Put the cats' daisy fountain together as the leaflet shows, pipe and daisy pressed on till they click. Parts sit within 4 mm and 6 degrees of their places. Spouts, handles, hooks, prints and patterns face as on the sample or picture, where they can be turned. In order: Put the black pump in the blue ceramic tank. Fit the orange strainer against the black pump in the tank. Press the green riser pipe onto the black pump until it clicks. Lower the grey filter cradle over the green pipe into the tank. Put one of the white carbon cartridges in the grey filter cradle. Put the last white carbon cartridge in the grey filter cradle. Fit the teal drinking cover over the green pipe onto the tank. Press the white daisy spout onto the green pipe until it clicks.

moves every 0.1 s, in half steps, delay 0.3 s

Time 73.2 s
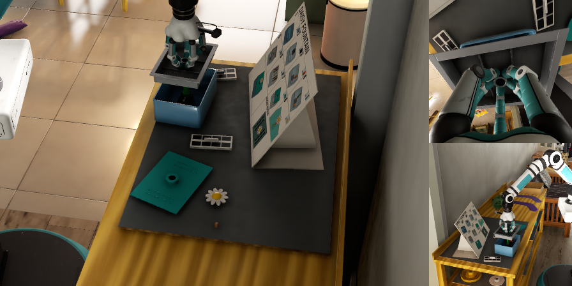C541 R484790666500600499402500481020t500484646i516496646m510516646r488516646l482495646e412669623

hold
R498496494
Rt499515492r516484487l521507487
hold
R500498498
hold
R498500498
R498506498
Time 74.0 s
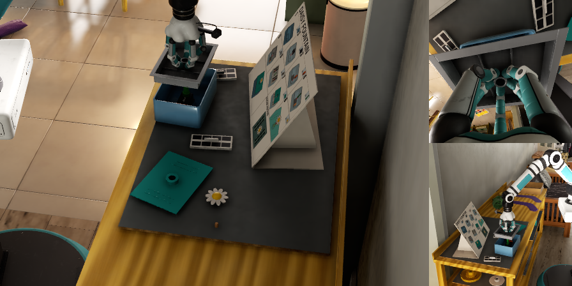C541 R484790665500600499402500481020t500484646i516496646m510516646r489516646l482495646e412668623

R498514496
R500516496502498500500t499515491m485485488
R500514498t499515491
R498514498500500500500t499515492
R498512498t499514492
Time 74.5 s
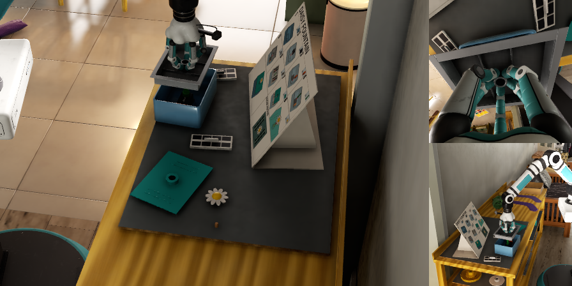C541 R484792665500600499402500481020t500484646i516496646m510516646r489516646l482495646e413669624

Rt499514492
R498498498t499515492
Rt499515492
Rt499515491
R498500498t499515491i478507486
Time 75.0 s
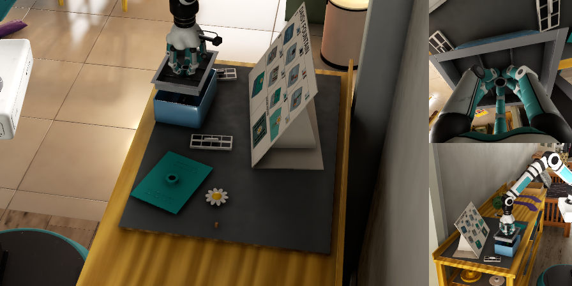C541 R484796665500600499402500481020t500484646i516496646m510516646r489516646l482495646e414671624

R498516498t499515491
R498532498t499514491l521506488
R498538498t498514491
R498538498t498514491
R498536496t498514491
R498534498t498514491l521506487
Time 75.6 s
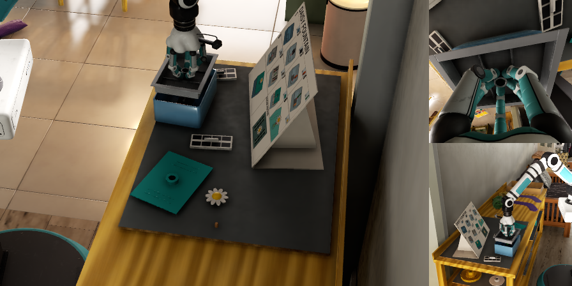C541 R484800665500600499402500481020t500484646i516496646m510516646r489516646l482495646e416673625

R498526498t498514492
R498518498t498514492
Rt498514492
Rt498514492
Rt498514492r516484486
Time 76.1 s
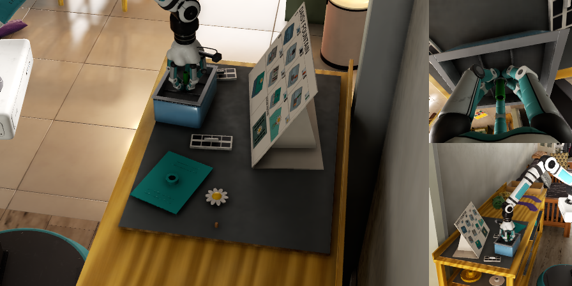C541 R484810665500600499402500481020t500484645i516496646m510516646r489516646l482495646e419678627

R498498498t498514492
Rt499511494i483505490m489489492r513487490l516505491
Rt500504498i494502497m496496497r504495497l506502497
Rt500499500i501500500m500501500r500500501l499500500
Rr500501500
Rt500499500m500500499
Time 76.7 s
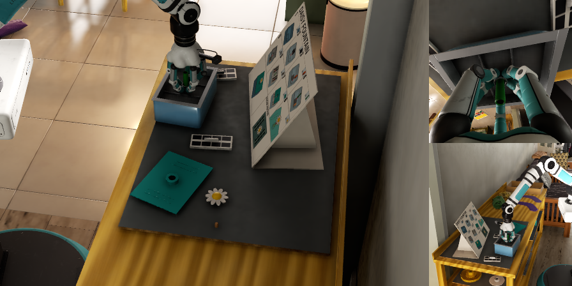C541 R484811665500600499402500481021t500484646i516496646m510516646r488516646l482495646e420678628

Ri500500499m500500499r500500499l500500499
Rt500497499i502499499m501502499r499502499l498499499
Rt500494500i508497500m504505500r496505500l494498500
Rt500494500i507496500r496505500l494497500
Rt500495501m503502501r498503501l497498501
R498496498r500500501
R498488498r501499500
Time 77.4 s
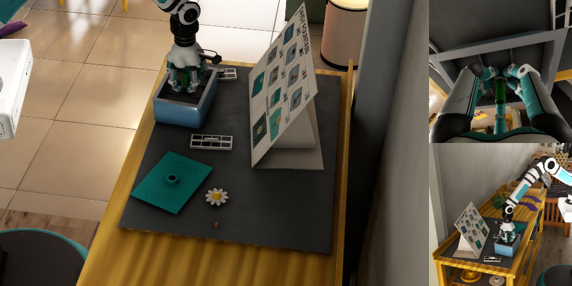C541 R484811665500600499402500481029t500479646i520495646m513519646r486519646l478494646e420678628

R498476498
R498464498
R500454498
R498442498
R498434498
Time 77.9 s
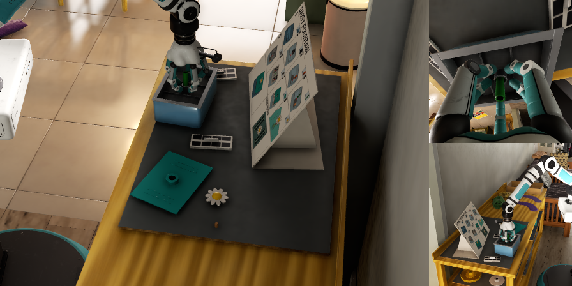C541 R484809665500600499402500481037t500474647i525492646m516522647r484522647l475492647e419677627

R498444498
R498462498
R500480498
hold
hold
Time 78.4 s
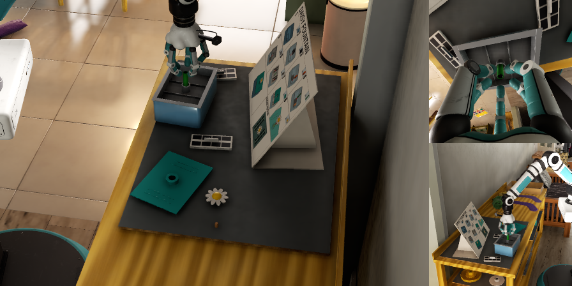C541 R484795665500600500402500481036t500474647i525492646m516522647r485521646l475492647e413670624

hold
R507492514t500502500i498501500m499498500r501498500l502500500
R519490531500504500500t500504498i495502498m496495498r503495498l507502497
R536494553500508500500t500501500i500500501m499499500r500499500l502500500
R549502568500510500500t500501499i498500499m499498499r501498499l502501499
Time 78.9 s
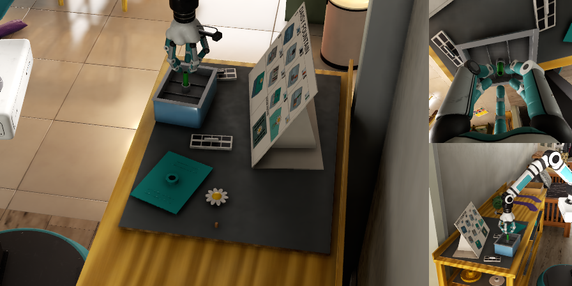C541 R484792665500600499402500481036t500474647i525492646m516522647r485521646l475492647e413669623

R555514582500508500500t500506498i492502497m495493497r505494497l508503497
R557526586502506500500t500500501i499500500m500499500r501500500l501500500
R553544582502506498500t500503499i495502498m497496498r503496498l505501498
R545560574502506498500t500496501i504499502m503504502r497504502l494498502
R536570561502506498500t500497501
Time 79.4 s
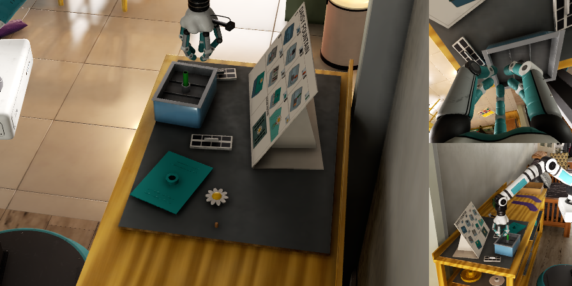C541 R495793681500600499401499487027t500478645i521493645m513517645r487517645l480494645e420682632

R530570549
R521556533502502500500
R511538518
R504516506
hold
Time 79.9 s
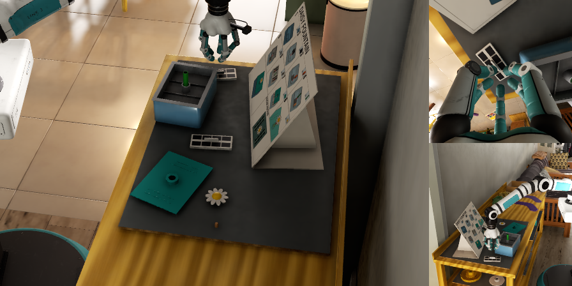C541 R507809700500600499400500492031t500476646i522493646m514519646r486519646l478493646e429713643

hold
hold
R498512498
R498526500500500498500
R496536498
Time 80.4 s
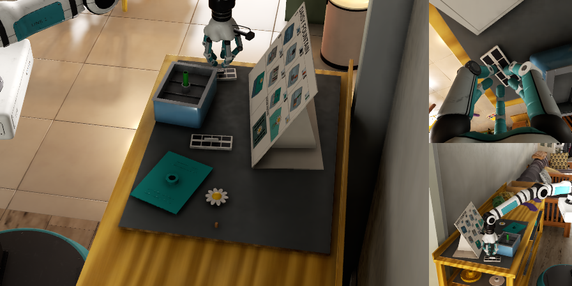C541 R509814703499600500400499492032t500476647i522493646m514519646r486519646l477493646e430722644

R496538498
R498534498
R498522498
R498510498
R496502496
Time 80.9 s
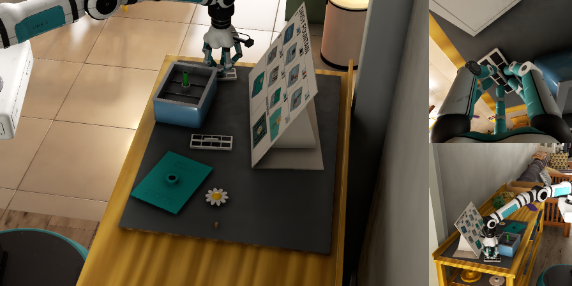C541 R509822703500600500400500492032t500476647i522493646m514519646r486520646l477493646e431727645

hold
Rt500501501i499500501m500500501r500500501l501500501
Rt500504500i496501500m498497500r502497500l504501500
Rt500505500
Rt500506500i495502500m497496500r503496500l505502500
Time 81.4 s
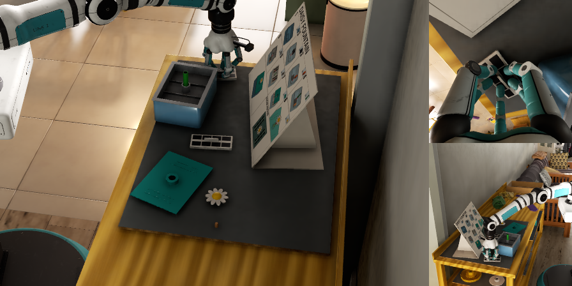C541 R509825703500600500400500492031t500476646i522493646m514519646r486519646l477493646e431730645

Rt500505500i496502500m497497500r502497500l504501500
Rt500505500i496501500m497496500r502497500l504501500
Rt500505500i495501500m497496500r503496500l505502500
Rt500505500i495501500m497496500
Rt500499500i495502500m501500500r503496500l505502500
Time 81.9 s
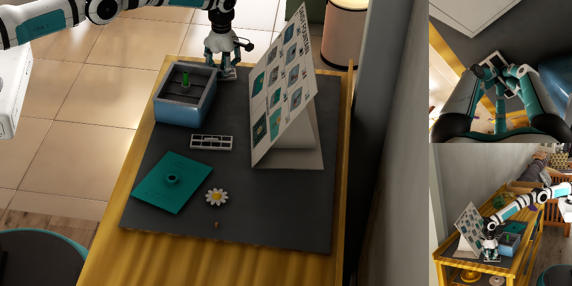C541 R509825703501600500400501492021t500483647i517494647m511515647r488516646l482494647e431730645

Rt500499499i495502500m501500500r500499500l505502500
Ri495502500r500500499l505501500
Ri494502501l506502500
Ri499500500l506502502
Rt500503499i496501497m497497498r503497498l504501497
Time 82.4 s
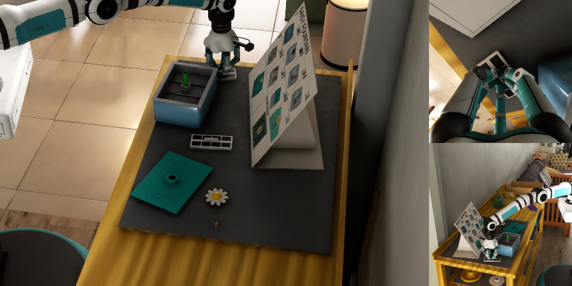C541 R509825703501600500400501492015t500485647i511496647m510513647r491512647l488496647e431730645

Rt500506497i492502493m494493495r506493496l507502493
Rt500509496i486504491m491490493r508490494l511503490
Rt500508496
Ri488503493m493492495
Rm494492495l510503494
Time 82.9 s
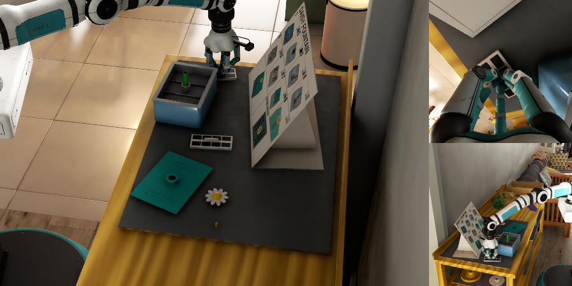C541 R509825703501600500400501492013t500486646i509498647m510512646r492512646l492498647e431730645

hold
Rr507492494
R496500496
R496488496
R494468496500502500500
R494442494500508500500
R490424488500516500500
R477414477500530500500
R467414463500540500500
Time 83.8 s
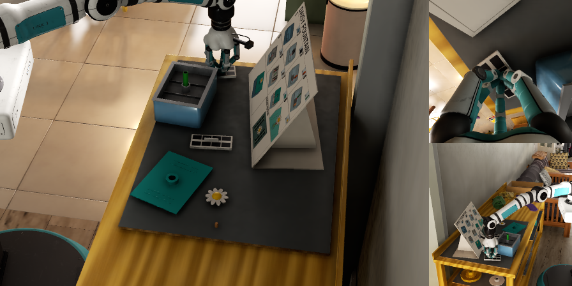C541 R509821703500600500400500494011t500487646i508498646m509511646r492511645l492498646e431727645

R456432448500534500500
R449456434500520500500t500508495i488502493r506491494l510502494
R447480428500510500500
R449496428
R458504440498502502500t499508496r507491494l509502495
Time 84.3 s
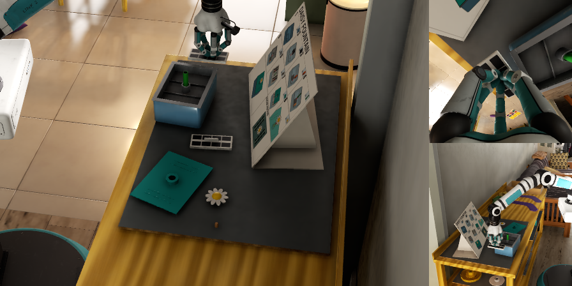C541 R501801694501600500402501521011t500487646i508498646m509511646r492511645l492498646e426699640

R470504457
R483502477
hold
hold
R498500496498500492500
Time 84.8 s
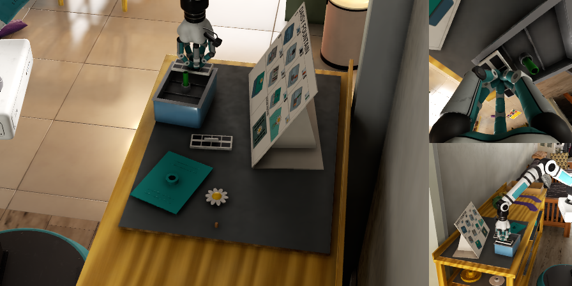C541 R490801679501600500403501524011t500487646i508497646m509511646r492510645l492497646e420681632

R496502494496498488500
R494504496498498490500
R496508498
R496512498t499509495i489502494r507490493
R494514500
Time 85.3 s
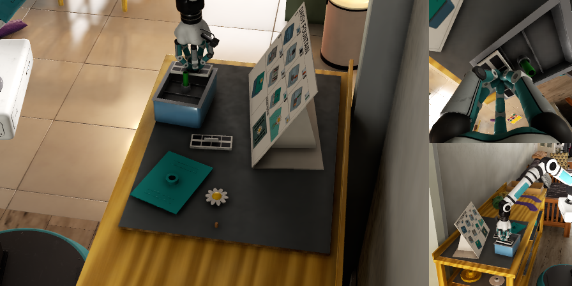C541 R490802678506600497403506523011t500487646i508497646m509511646r492510645l492497647e418680632

R496516502502500504500
R500518502502500508500
R504520500502500508500
R504518500502500508500
R500514498502500506500
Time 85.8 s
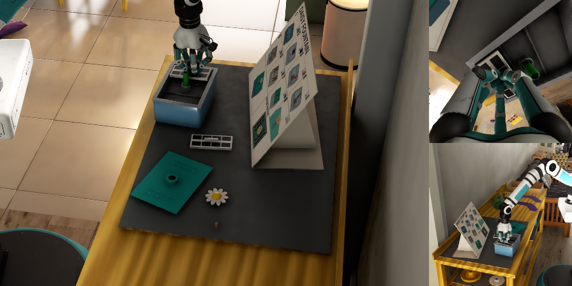C541 R489806678505600498403505523011t500487646i508497647m509511646r492510645l492497647e419681633

R500508496502500504500
R498504496t499509495i489501494
Rt499509495r508490493l508502496
Rt499509495
hold
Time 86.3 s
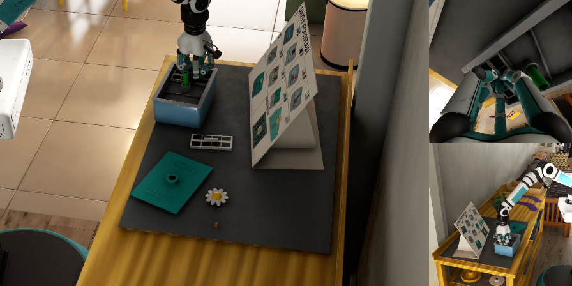C541 R490810678499600500403499523011t500487646i508497647m509511646r492510645l492497647e422686634

Rt499507496i492501495m496494496r506493494l506502496
R498498498t500502499i497500499m498498499r502497499l502501499
R498496498t500499500i501500500m500501500r499500500l499500500
hold
R498494498m500501499r500501499l499500499
Rt500499499i501499499m500501499r500501499
R500494498t500497500i503499500m502502500r499502500l497499500
R498488498t500496500i504498500m502503500
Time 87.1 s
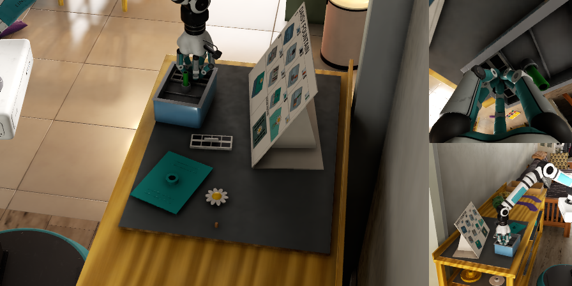C541 R490810678499600500403499523014t500485646i510497647m510512646r490511646l491497647e422686633

R498476498t500498500r500501500l497499500
R498464498i505498500m500501500r500501500l495498500
R498456498t500500501m499500501r500501501l495498500
R498444498r500502501
R498436498
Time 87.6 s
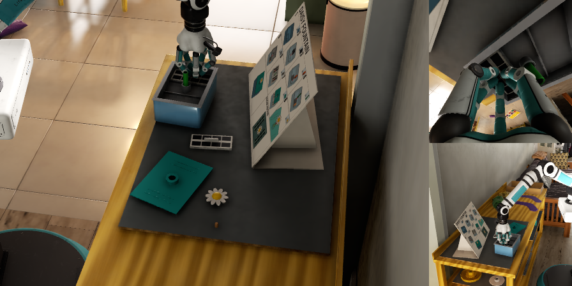C541 R490807678499600500403499523020t500481646i514496647m512515646r490513645l487496647e422685633

R500444498i501500500
R498462498l499500500
R498480498r499500500
hold
hold
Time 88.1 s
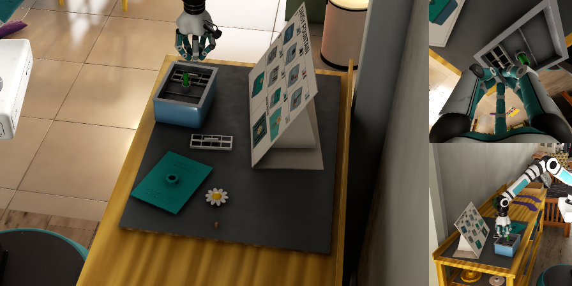C541 R490793678499600500403499523021t500481647i517494647m511515647r490515646l483494647e417678630

hold
R510502488500510500500t500497500i503499500m502503500r498503500l497499500
R523506477500524500500t500495500i506498500m503505500r497505500l495498500
R539512462500542498500i505498500
R550516450500556498500l497499500
R554522440500566500500m501501500
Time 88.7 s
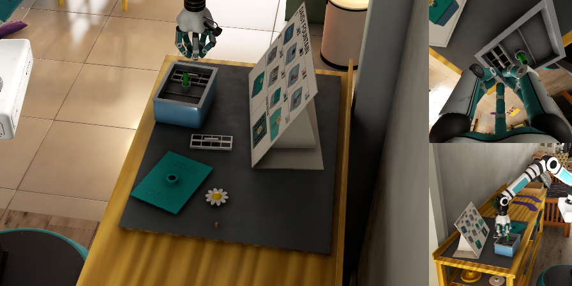C541 R491792678499600500403499526022t500481647i518494647m511515647r489515646l482494647e417677630

R556524436500572500500
R549524432498574498500
R539522432498574498500
R529522433500574498500
R523524433500574498500
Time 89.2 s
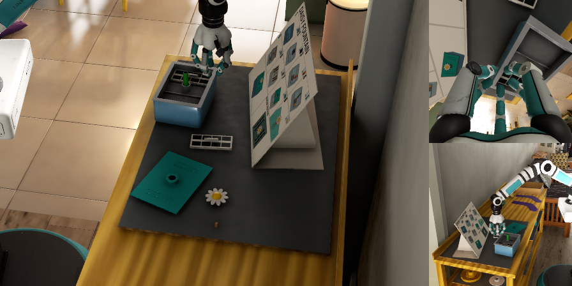C541 R504797664499600500430499572031t500476647i523493647m514519647r486519646l478492647e425684625

R515522431500574500500
R507522432500574500500
R501526432500574498500
R493528434500574498500
R484526437500574500500
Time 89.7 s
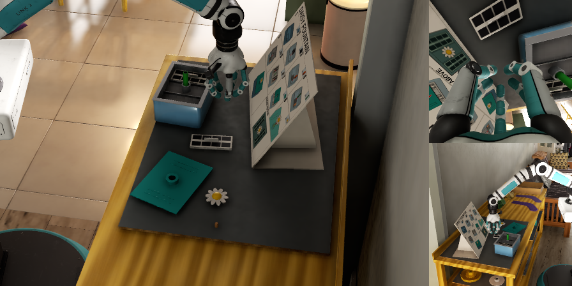C541 R513804646499600500493500600032t500476647i523492647m514519647r486519646l477492647e431687617

R476524443500574500500
R470518453500568500500
R469514465500560500500
R475508477500544500500
R483504485498528500500
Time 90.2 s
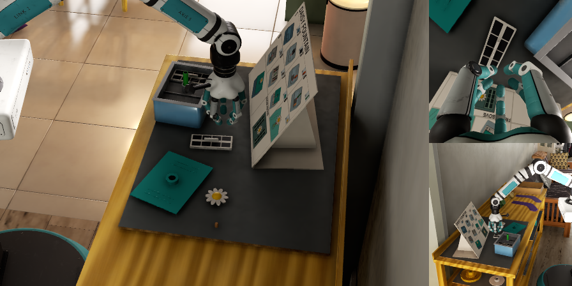C541 R511812629500600500559500580032t500476647i523492647m514519647r486519646l477492647e432686610

R490500490498514500500
hold
R498498498
hold
hold
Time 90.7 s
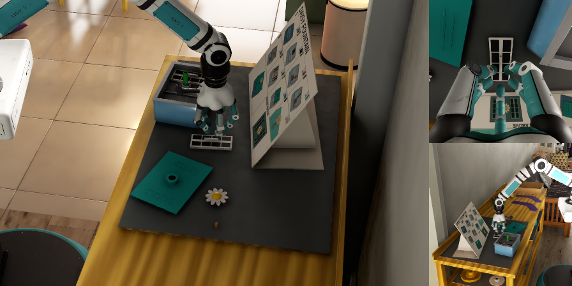C541 R505814623500600499584500554032t500476647i523492647m514519647r486519646l477492647e431683608

hold
R498512500
R498526500502500500500
R500538498
R500538498
R498534498
R498522498
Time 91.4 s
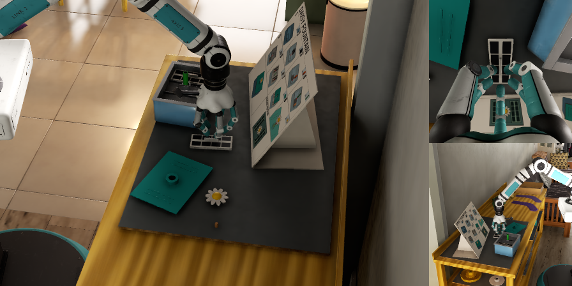C541 R505818624499600500584501554032t500476647i523492647m514519647r486519646l477492647e432685608

R498510498
hold
Rt500499500
Rt500502500i498501500m499499500r501499500l501501500
Rt500505500i495502500m497496500r503496500l504502500
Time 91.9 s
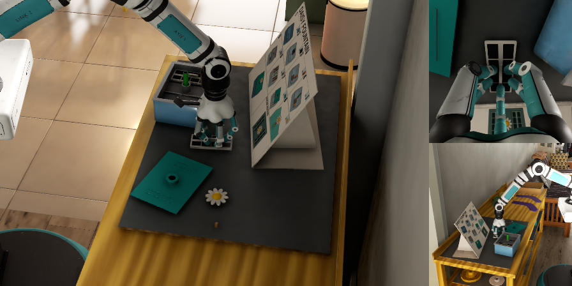C541 R505825624500600500584500554031t500477647i523493647m514519646r486519646l477493646e435690608

hold
Rt500505500i495502500m497496500r503496500l505501500
Rt500505500i495502500m497496500r503496500l505501500
Rt500505500i495502500m497496500r503496500l505501500
Rt500505500i495501500m497496500r503496500l505502500
R498504498t500500499i499500500m497496500r500499500l505502500
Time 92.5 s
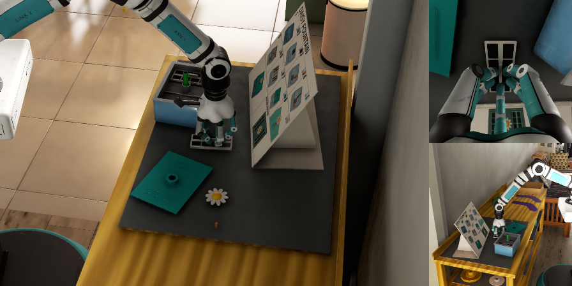C541 R505825624500600500584500554021t500482647i518494647m511515647r489515646l482494647e435690608

Rm497496500l505502500
Rt500500499m497495500r500500499l505502500
Rm497495500l505502500
Rt500501500m496495502l506502502
Rt500502499i496501498m497497499r502498499l503501498
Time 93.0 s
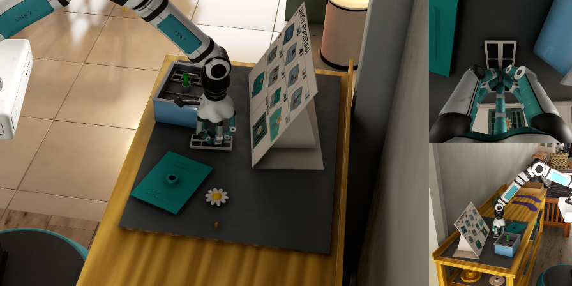C541 R505825624500600500584500554014t500483647i515495647m507510647r490513647l489496647e435690608

Rt500505497i491503495m495495494r504494496l506503494
Rt500508496i487504493m492492490r507491494l511505490
Rt500508496m492491491r507491495l513506491
Rr506492495l512505492
Ri490502495
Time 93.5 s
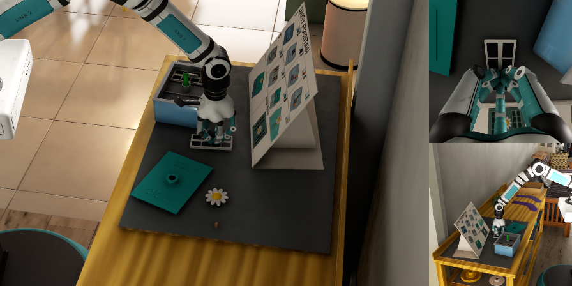C541 R506825624500600500584500554009t500485646i514496646m505506647r491512645l492496647e435690608

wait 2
R496488498
R494472498
R492450498500502500500t500505498i491501496m493492494r505493496l509505494
R484434499t500504498i493500497m494494495r503495497l507505495
R468424501500506498500l508505495
R448424508500512498500
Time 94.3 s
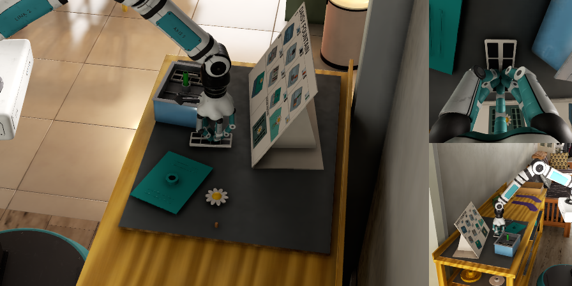C541 R505821624500600500584500554008t500486646i513496646m505506646r492511645l492497646e434688608

R437432524500518498500r504494497
R434446541500520500500i491501496m493492494r505493496l509506494
R442466562500514502500t500506497i490501495m492491493r505492495l511506493
R455486578500508502500i489501494m491490492r506491495l512506492
R469500579500506500500t500505497i491500495m492492493r505493495l510506493
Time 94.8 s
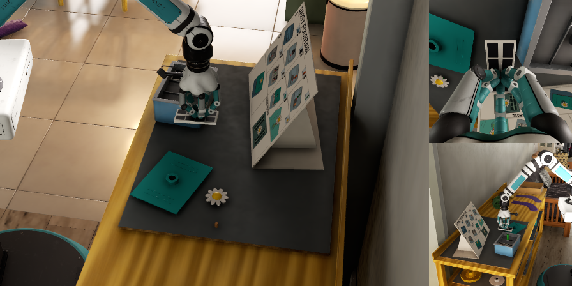C541 R493803628502600500590499544009t500485646i513496646m505507646r492512646l492497647e421672608

R479504571t500504498i493500497m493494495r504495497l508505495
R486504553l508506494
R491502534
R495500516i492500496r503494497
hold
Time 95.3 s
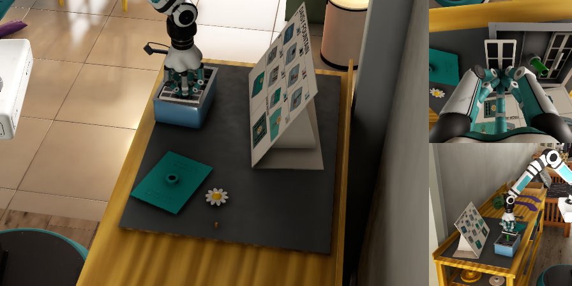C541 R484801647501600499592499538009t500485646i513496646m505507646r492512645l492497647e415668616

hold
hold
R500500500500502498500
R500504504498502494500
R498508504
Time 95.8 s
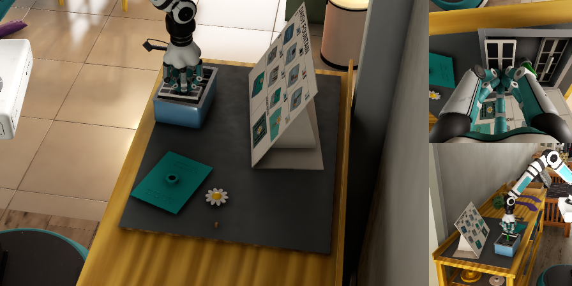C541 R483801651501600500592499538009t500485646i513496646m505507647r491512646l492497646e415669619

R496508500
R494510498
R494514498
R496518496500500502500
R498520494500500506500
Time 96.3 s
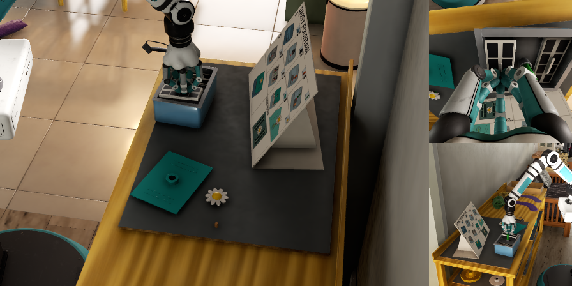C541 R483803651504600498593497537009t500485646i513496646m505507647r491512646l492497646e415669620

R502520494502500508500i493499496m493493494r504494496
R502518496504500508500
R502514496502500506500
R500508498500500504500
R500504498
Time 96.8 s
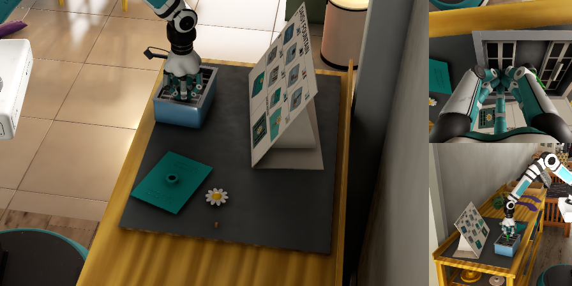C541 R483809651499600499593501537009t500485646i513496646m505507646r491512645l492497646e418673620

hold
Rt500505497i491500496m491493493r505493496l510507493
Rt500506497i490500495m491492492r506492495l511507492
Rt500505497i492500496m493493494r505494496l509506494
R498500498t500502499i497500499m497498498r501498499l503502498
R498498498t500499500i501500500m500500501r499500500l499500500
R498496498m500501500r499501500
Rt500499500i501499500m501501500l499500500
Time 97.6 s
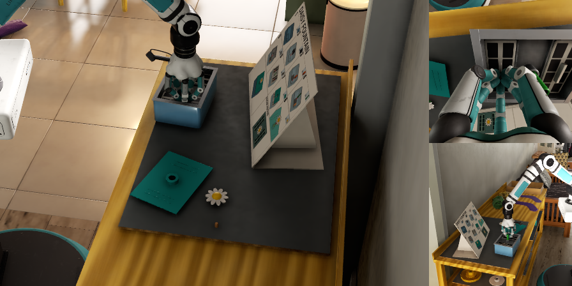C541 R483811651497600500593503537009t500485646i513496646m505506646r492511645l492497646e420675621

Rt500499500r499501500l499500500
R498494498t500497500i502498500m501502500r498502500l497499500
R498486498t500497500
R498476498t500499500r500501500l498500500
R498464498t500496500i504499500m504506500r498503500l494498500
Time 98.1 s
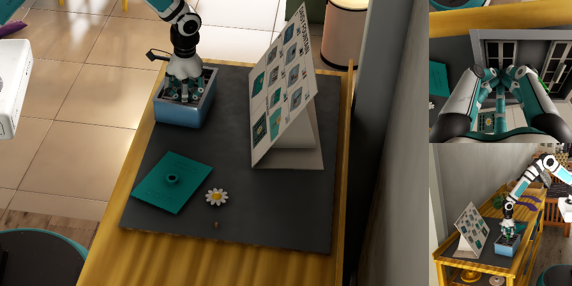C541 R483810651497600500593503538013t500483646i516495646m507508647r490513645l490496647e420675621

R498454498t500493500i508498500m507511500r496507501l489497500
R498442498t500490500i510497500m509513500r493509501l486496500
R498436498t500491500i509497500m508511500r494508501l488496500
R498446498t500495500
R500462498t500499500r499502500
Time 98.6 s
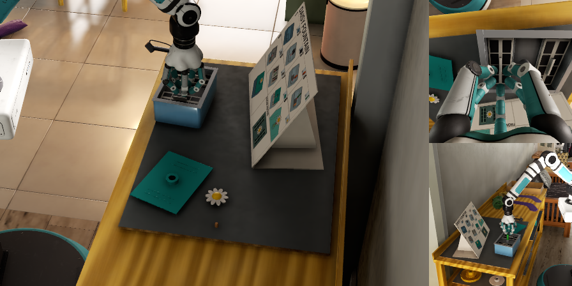C541 R483802651497600500593503538028t500476646i521493646m511516646r487518646l482494646e417671619

R500480498
hold
hold
R497502484
R495508466
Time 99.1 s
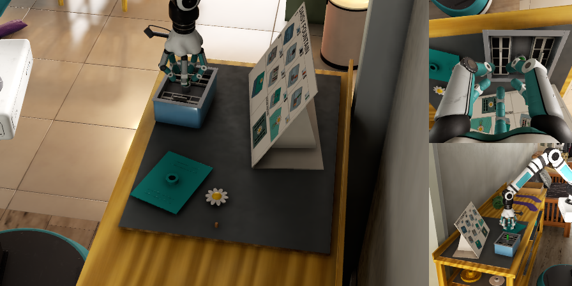C541 R483791651497600500593503538044t500470646i529490646m518524646r483524646l472491646e412666617

R492516442
R493522424500502498500
R492526410
R490528404500502498500
R488530402
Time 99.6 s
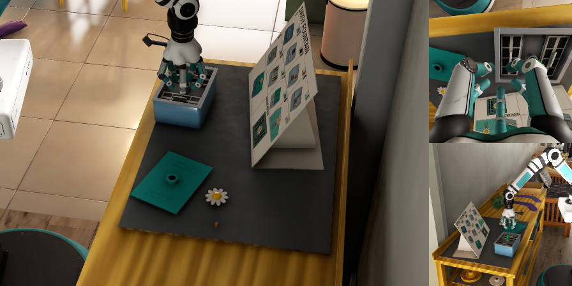C541 R482794642497600500593503537044t500470646i529490646m518524646r483524646l472491646e412665614

R488530402500502498500
R490530402
R490530402500502498500
R490530402
R490530402498502498500
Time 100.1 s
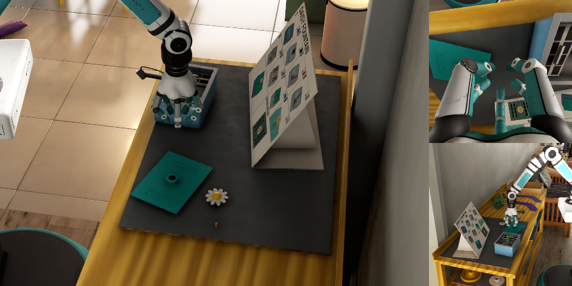C541 R480803616498600500593501536044t500470646i529490646m518524646r483524646l472491646e414664604

R492528410498504498500
R491524422
R492516442
R495510462
R497504482
